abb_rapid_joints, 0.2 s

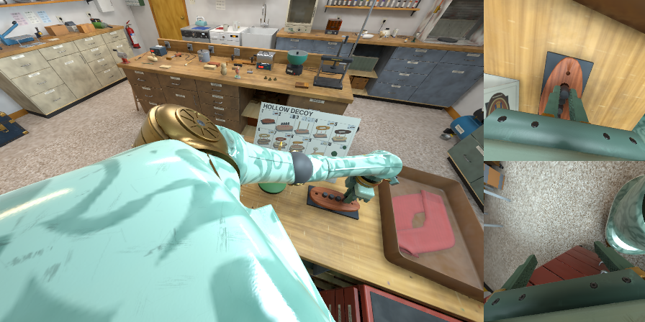R joints -39 0 8 104 19 -100 36, 16 -340 734, -37 -26 -89, 9 94 -31, 110. L joints 52 9 -32 45 63 -107 8, 570 220 903, 0 0 -100, -65 -76 0, 18. Torso joints 449. Base. Head 69 48. Camera 62 73 1484, 24 62 -75, 93 -36 0
T_ROB_R: MoveAbsJ [-38.6,-0.1,8.2,104.1,18.6,-100.5,36.4], vmax, fine, tool0;
T_ROB_R: g_MoveTo 110.0;
T_ROB_L: MoveAbsJ [52.2,9.5,-31.7,45.3,63.5,-107.1,8.3], vmax, fine, tool0;
T_ROB_L: g_MoveTo 17.8;
Set_torso [448.7];
Set_base [0.0,0.0,0.0];
Set_head [69.2,48.4];

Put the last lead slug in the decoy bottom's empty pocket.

T_ROB_L: MoveAbsJ [52.0,9.6,-31.7,44.6,63.2,-105.5,7.1], vmax, fine, tool0;
T_ROB_L: g_MoveTo 0.5;
Set_base [0.0,-0.2,0.0];
